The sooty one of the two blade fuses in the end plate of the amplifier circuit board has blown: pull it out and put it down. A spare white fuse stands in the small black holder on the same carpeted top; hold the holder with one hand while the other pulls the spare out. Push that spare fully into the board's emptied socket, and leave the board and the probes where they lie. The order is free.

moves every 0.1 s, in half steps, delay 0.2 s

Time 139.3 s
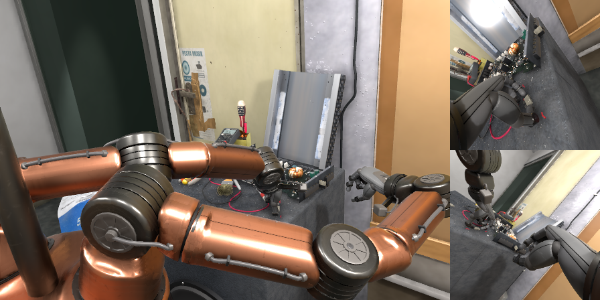C523 R568624460460577550478439576006t513525605i513552605m505537563r492534555e536603371 L525646480500600502483502402012t514478591i515444592m506463563r492466555e459573415

Lt500499500i500505500
Lt500504500i501505500
Lt500501500i500501500
Lt500497499i500502499m500500498r500500498
L499500498t500495499m500500497
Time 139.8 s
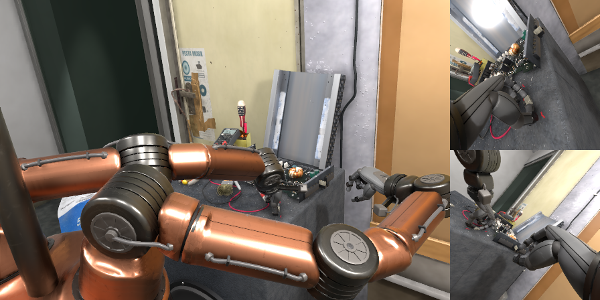C523 R568624460460577550478439576006t513525605i513552605m505537563r492534555e536603371 L525646480500600503483503402010t514479590i515449592m506463563r492466555e459573415

Lt500495499i500503499r500500497
L500500500m500500497
Li501504499m500500497r500500498
L500498500r500500498
L500494500m500500497r500500498
L500490500r500500498
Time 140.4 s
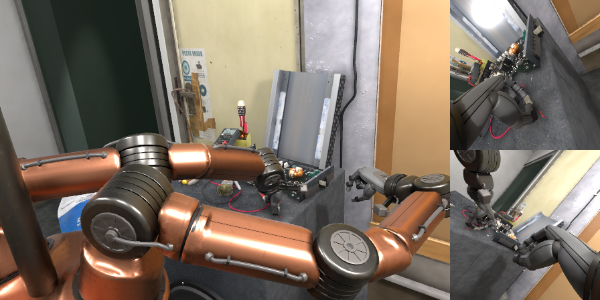C523 R568624460460577550478439576006t513525605i513552605m505537563r492534555e536603371 L525646480500600503483503402008t514476590i515448592m506463558r492466552e459573415

L500486500m500500498r500499498
L500488500
L500492500
hold
hold
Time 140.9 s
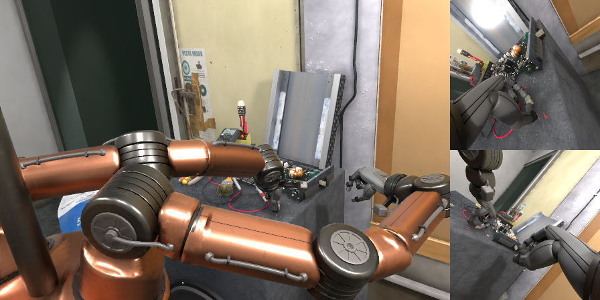C523 R568624460460577550478439576006t513525605i513552605m505537563r492534555e536603371 L525644480500600503483503402008t514476591i515448592m506463555r492465549e459571414

R494500502500498500500t500502500i500499501 L497500500500502497500
R488500504503496500500t500505499i500498500m500500499 L497498500498504494500t501498499
R478500507504492502500t500502500i499500500 L498496501496506491500i500503498r500500501
R468498511506488501500i500499500 L497494502494510485500m500500501
R458500517508484501500 L492494503490514480500
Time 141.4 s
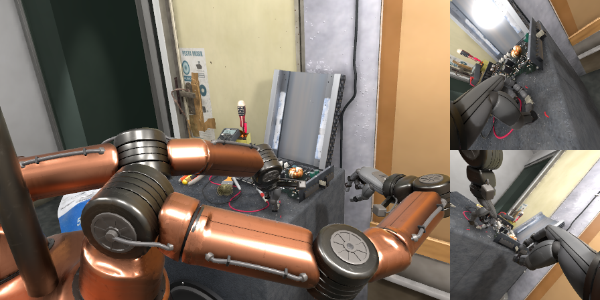C523 R566625461459576551477438575003t513528604i513551605m505537563r492534555e536604371 L525643480503600502481502402008t515476591i515448592m506463555r492465549e459568414

R447500520510480503500 L491494502489518478500
R443502520510478503500 L491494504488518477500
R443502520510478503500 L491494504488518474500
R441500522511478504500 L490494503488518474500
R440500523511478504500e491524524 L491496502488520474500
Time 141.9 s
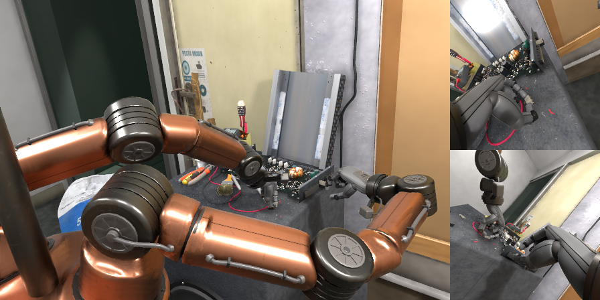C523 R553625465449571548466432565004t512528605i513551606m505537562r492534555e535608375 L524642481521597491467498406008t515476591i515448591m506463556r492465550e455553423

R441502522511478502500e489524526 L492496503488520474500
R443502520511478502500 L492494503485518474500
R444502522510480503500 L494494502485518474500
R444506522508482504500 L492496503488520474500
R449516526507486502500 L492496503488520474500
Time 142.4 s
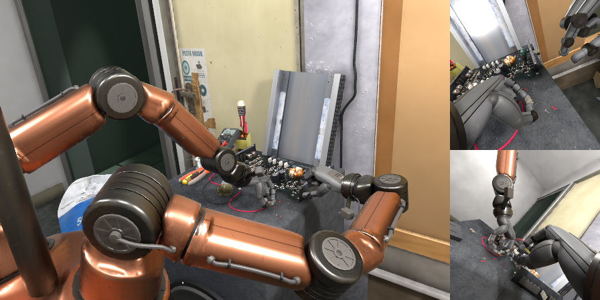C523 R539625470439566545457426551004t512528605i513551606m505537562r492534555e533612380 L522641481539589476453497412008t515476591i515448591m506463556r492465550e443545446

R456524525506490501500 L493494500486518475500
R465528524 L496496501489516478500
R474528519 L496498501491512482500
R484520515 L496498501493508488500
R492512509 L497498500495506494500
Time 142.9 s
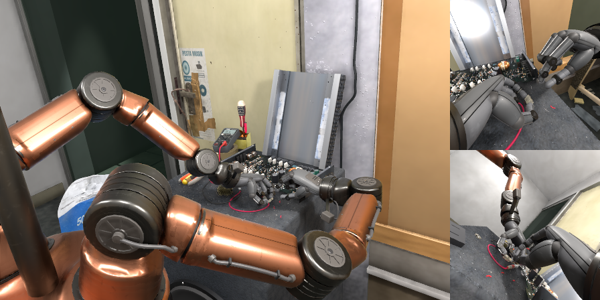C523 R526631477433562541453422542004t512528605i513551606m505537562r492534555e530617387 L521639481553575459438501422008t515476591i515448591m506463556r492465550e421558475

R497506502 L500500500498504497500
hold
hold
hold
R494500502 L499500498
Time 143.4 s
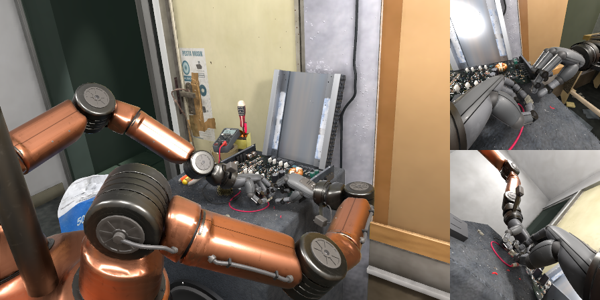C523 R524633479433562541453422542004t512528605i513551606m505537562r492534555e529618388 L521638481555571455435502424008t515476591i515448591m506463556r492465550e417562478

R489504506
R487508510
R486510511
R489510508
R492508506
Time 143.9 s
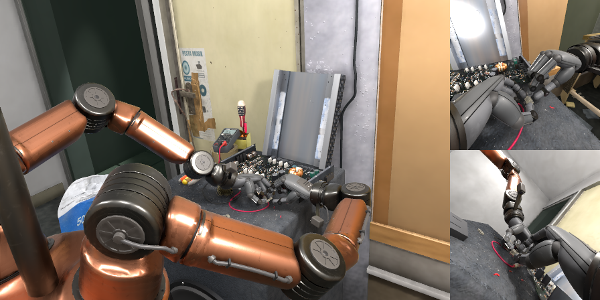C523 R521635480433562541453422542004t512528605i513551606m505537562r492534555e528619388 L521639481554571455435502424008t515476591i515448591m506463556r492465550e417562478

hold
hold
hold
Rt500504499i500496499 Lt499498498i501503499
Rt501506498i501494498m500500498r500500498
Rt500503499i500497499m501500500r499500500
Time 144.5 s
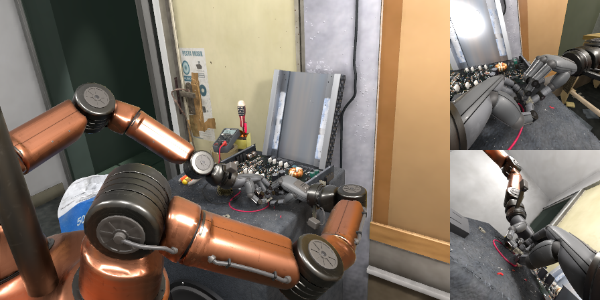C523 R520636481433562541453422542003t512528605i513551606m505537562r492534555e528620389 L521639481554571455435502424008t515476591i515448591m506463556r492465550e417562478

Rt500499501i500501501m500500501r500500501
Rt500498501i500502501
Rt500503499i500497499m500500499r500500499
Rt499500500i500501500m500500501r500501500
Rt500505500i500496500m500500501r500501500
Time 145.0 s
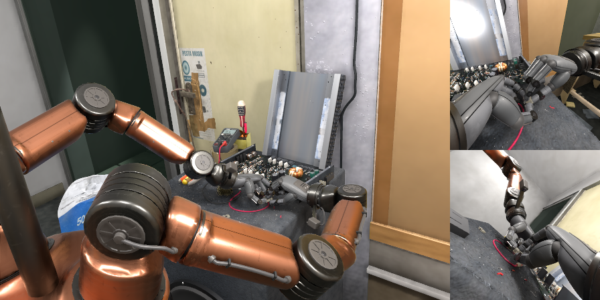C523 R521636481433562541453422542000t513530604i514548605m505537562r492534555e528619389 L521639481554571455435502424008t515475590i515448592m506463556r492465550e417562478

Rt500499501m500500501r500500501
Rt500499500i500495500
Rt500503499i500497499
Rt501509497i501495498m500500498r500500499
Rt501513496i501493497m500500497r500500497
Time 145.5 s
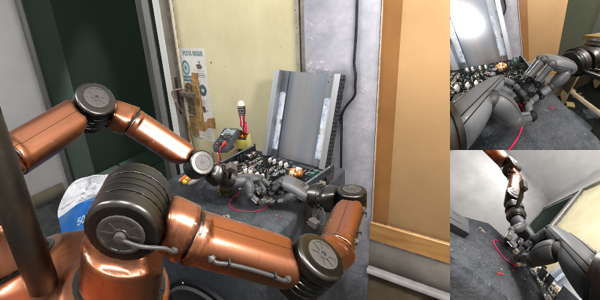C523 R521636481433562541453422542000t512529605i514545606m505537563r492534556e528619389 L521639481554571455435502424007t515475590i515448592m506463556r492465550e417562478

hold
Rt501510497m500500497
Rt501509497m500500497r500500498
Rr500500498
Rm500500497r500500498
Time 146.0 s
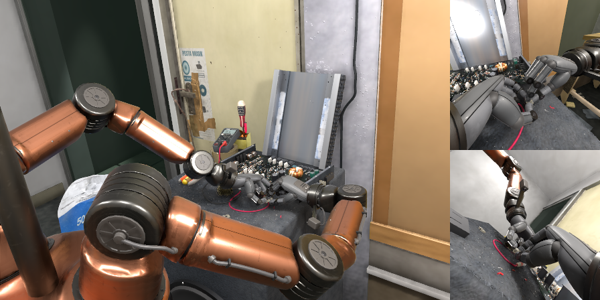C523 R521636481433562541453422542000t513532604i514545605m505537559r492534553e528620389 L521638481555571455435502424007t515475590i515448592m506463556r492465550e417562478

hold
Rm500500497r500500498
Lt500499500i500502499
Lt499500500i500501500
Rm500501498r500501498 Lt500502500i500498500
Lt500505500i500495500
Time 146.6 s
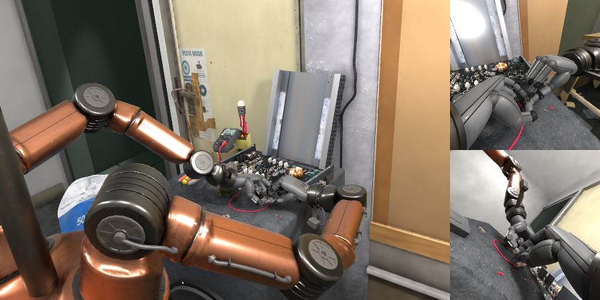C523 R521636481433562541453422542000t513532604i514545605m505537555r492534550e528620389 L521638481555571455435502424007t515475590i515448592m506463556r492465550e417562478

Lt499511500i499487500m500500502r500500501
Lt499510501i498487499m500500504r500501503
Rr500501499 Lm500500505r500501504
Li499497500r500501504
Lt500501500
